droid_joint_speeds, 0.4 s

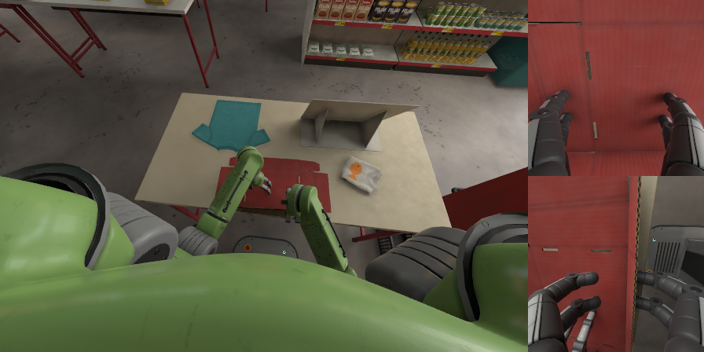R joints -32 -38 30 116 133 121 -14, 304 -86 42, 20 1 -98, -98 -5 -20, 42, tips 18 -29 131, 18 30 131, -18 29 130, -18 -29 131. L joints -20 -36 64 69 40 -119 151, 379 87 15, 1 0 -100, 1 -100 0, 126, tips 18 74 146, 18 -74 146, -18 -74 147, -18 74 146. Torso joints 747. Base. Camera 88 6 772, 42 5 -91, 11 -99 0

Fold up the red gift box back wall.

[0.12, 0.16, 0.09, -0.21, -0.04, 0.16, -0.22, 0.67, 0.000, 0.000, 0.000, 0.000, 0.000, 0.000, 0.000, 0.000, 0.000, 0.000, 0.000, 0.000, 0.00, 0.00, 0.00, 0.00, 0.00, 0.00, 0.00, 0.00, 0.000, 0.000, 0.000, 0.000, 0.000, 0.000, 0.000, 0.000, 0.000, 0.000, 0.000, 0.000, 0.000, 0.000, 0.000, 0.000]
